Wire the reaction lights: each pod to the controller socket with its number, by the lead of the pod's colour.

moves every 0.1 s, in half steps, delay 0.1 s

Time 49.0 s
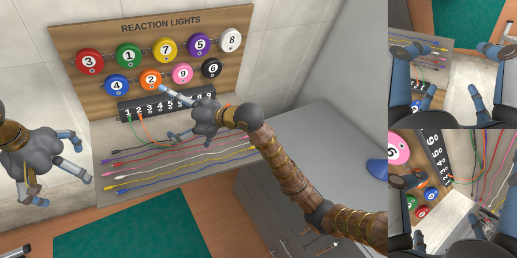C550 R498656397434558547449511415138t500417679i646500658m500575679r357500660e607681317 L416645332511598515469517406138t500582679i574500679m500425679r426500679e383592220

R594490525466510513500t500508500m500488500 L542502519515530498500t500491500i488500500m500512500r512500500
R593490526466510513500t500508500m500488500 L541502518513530499500t500491500i488500500m500512500r512500500
R593490526468508512500t500508500m500488500 L539502519515530498500t500490500i488500500m500512500r512500500
R593490526467508511500t500510500m500487500 L539502519516530500500t500489500i487500500m500513500r513500500e501512525
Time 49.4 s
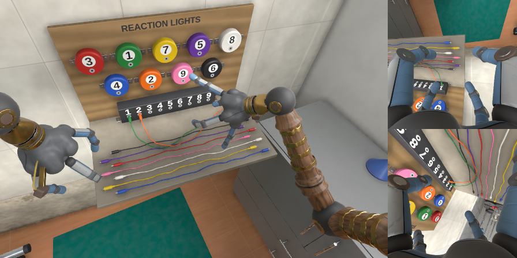C550 R519654402431562538443484420113t500428679i646500658m500561679r357500660e614681316 L426645338516596522449527418112t500571679i561500679m500440679r440500679e383597222

R593490526467510511500t500512500m500487500 L541502518516530500500t500488500i487500500m500513500r513500500e500508523
R594490525466510509500t500512500m500487495 L541502518516530500500t500487500i487500500m500513500r513500500
R594490525466510509500t500513500m500487489 L541502518517528501500t500487500i487500500m500513500r513500500
R593490526466510509500t500513500m500489487 L539502519517528501500t500487499i494500499m500506499r506500499
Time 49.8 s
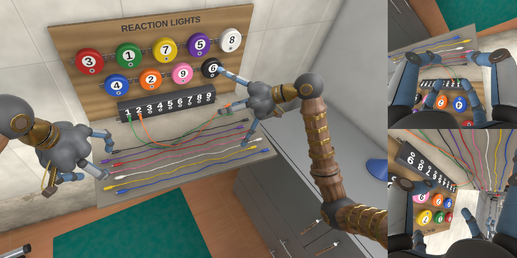C550 R540652408428564527439460431083t500442679i646500658m500544676r357500660e621679320 L436645342522593529432536436081t500555679i545500679m500455679r455500679e384601224

R591492527466510509500t500513496m500489489 L541502518517528501500t500486499i494500499m500506499r506500499
R587492525466510506500t500513490m500494494e547472528 L541502518518528503500t500497499i497500499m500502499r503500499
R572496523469512502500t500511488m500496497 L539502519518528503500t500498499i492500498m500508498r508500498
R546502522473514498500t500512488m500496499 L541502518518528503500t500498500i499500500m500501500r501500500
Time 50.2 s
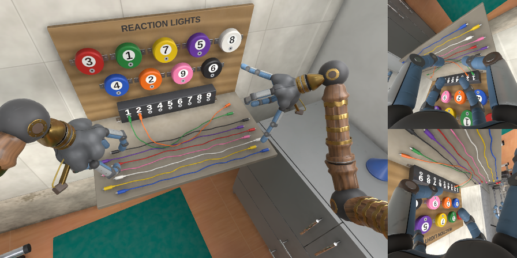C550 R560650413425564517438441449053t500459672i646500657m500532664r357500660e629674325 L445645347527590535419541458063t500544678i538500678m500462678r462500678e385607227

R518508522477514493500t500509495m500498499 L541502518520528502500m500500501r499500501e505510536
R501512521479516489500t500501502i497500503m500495497r499500499 L539502519521526504500t500497501
R492514521483516487500t500496502i501500500m500499500r497500497e511478526 L539502519519526505500t500496501
R491516520483518487500t500500497e523474526 L541502518520526507500t500496499i494500498m500507498r506500498
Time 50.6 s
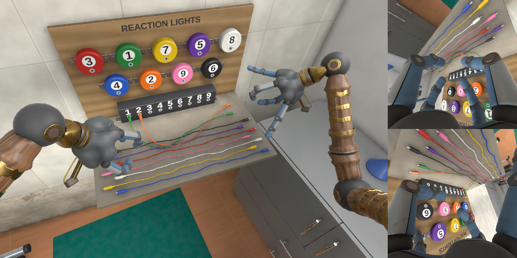C550 R564652418430571513430437468041t500467667i645500658m500528662r358500661e631670331 L455645352532585542411542482058t500540679i537500678m500463679r463500679e386611229

R492516518483518487500t500503495i501500499e523474523 L542502519522526506500t500498500i500500501m500500499r499500500
R493516520485520486500t500504497e519474524 L543502518522526506500i501500501m500499500r499500500
R489514521485520486500t500503499e520470525 L541502518521524508500
R491516520486520488500e518472526 L538502517521524508500
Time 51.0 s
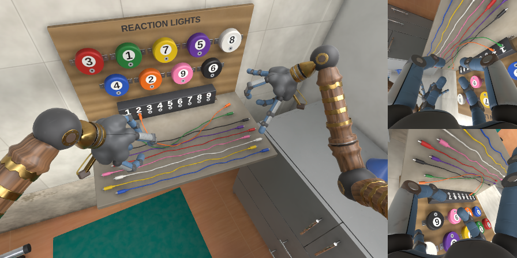C550 R563656423439578512421440484040t500469663i644500659m500529663r358500661e634664337 L464645357536580547408539503054t500537679i536500679m500464678r464500678e388616233

R491514520486520488500i503500497r495500496e509476523 L539502519523524507500
R490514518486520488500t500501500e504476523 L541504518523524507500
R490514518486520488500e513470525 L541502518523522507500
R491516520487520487500r499500499e514470524 L541502518524522509500
